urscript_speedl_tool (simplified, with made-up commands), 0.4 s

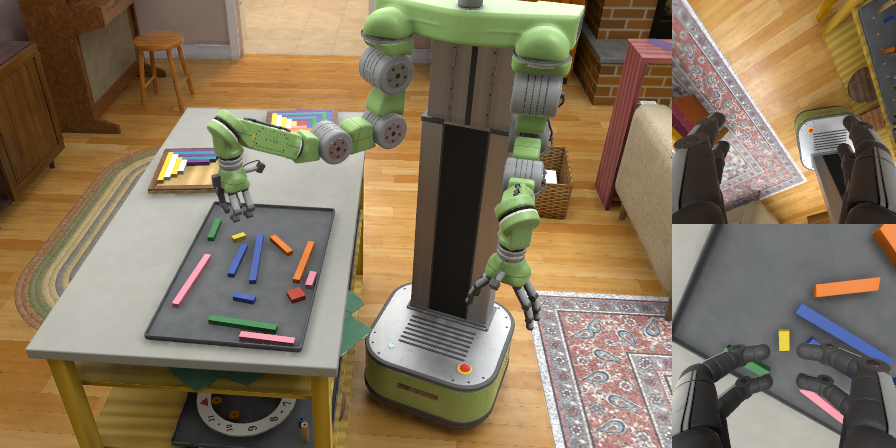R -279 963 1444, 0 100 0, 51 0 -86, 25, tips 18 -21 130, 18 20 130, -18 20 131, -18 -20 131. L 363 1015 1125, 0 100 0, -80 1 60, 126, tips 18 74 147, 18 -74 147, -18 -74 147, -18 74 147. Base. Camera 1848, -1 57 82, 100 2 0

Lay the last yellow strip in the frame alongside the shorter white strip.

right: speedl(in_tool([0.000, 0.002, 0.057, 0.00, 0.00, 0.00]), a=5)
right: rq_move(206)
right: set_thumb([0.000, 0.000, 0.000])
right: set_index([0.000, 0.000, 0.000])
right: set_middle([0.000, 0.000, 0.000])
right: set_ring([0.000, 0.000, 0.000])
left: speedl(in_tool([0.000, 0.000, 0.000, 0.00, 0.00, 0.00]), a=5)
left: rq_move(0)
left: set_thumb([0.000, 0.000, 0.000])
left: set_index([0.000, 0.000, 0.000])
left: set_middle([0.000, 0.000, 0.000])
left: set_ring([0.000, 0.000, 0.000])
set_base([0.000, 0.000, 0.000])
